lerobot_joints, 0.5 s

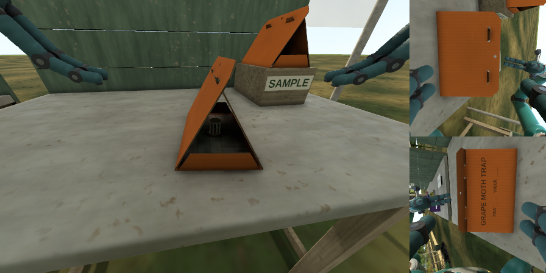R joints 29 61 13 124 111 -70 133, 420 -187 987, 21 86 -46, 6 -48 -87, 100, tips 0 -59 145, 12 58 147, -12 58 146. L joints 48 99 -29 131 -42 29 -62, 415 140 991, 24 -85 -47, -4 -50 87, 101, tips 0 59 145, 12 -58 147, -12 -58 147. Torso joints 415. Base. Head 0 32. Camera 190 0 968, 85 0 -52, 0 -100 0
{"right_j1.pos": 29.0, "right_j2.pos": 61.2, "right_j3.pos": 12.7, "right_j4.pos": 123.7, "right_j5.pos": 110.8, "right_j6.pos": -70.2, "right_j7.pos": 133.3, "right_grip.pos": 79, "right_thumb_x.pos": 0.0, "right_thumb_y.pos": -58.7, "right_thumb_z.pos": 145.3, "right_index_x.pos": 11.5, "right_index_y.pos": 58.0, "right_index_z.pos": 146.7, "right_middle_x.pos": -11.5, "right_middle_y.pos": 57.9, "right_middle_z.pos": 146.4, "left_j1.pos": 48.4, "left_j2.pos": 98.5, "left_j3.pos": -29.3, "left_j4.pos": 131.5, "left_j5.pos": -42.1, "left_j6.pos": 28.9, "left_j7.pos": -62.5, "left_grip.pos": 80, "left_thumb_x.pos": 0.0, "left_thumb_y.pos": 59.3, "left_thumb_z.pos": 145.1, "left_index_x.pos": 11.5, "left_index_y.pos": -58.5, "left_index_z.pos": 146.8, "left_middle_x.pos": -11.5, "left_middle_y.pos": -58.4, "left_middle_z.pos": 146.6, "t1.pos": 415.3, "forward.pos": 0.0, "left.pos": 0.0, "turn_left.pos": 0.0, "pan.pos": 0.0, "tilt.pos": 31.5}

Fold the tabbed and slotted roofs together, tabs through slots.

{"done": true}
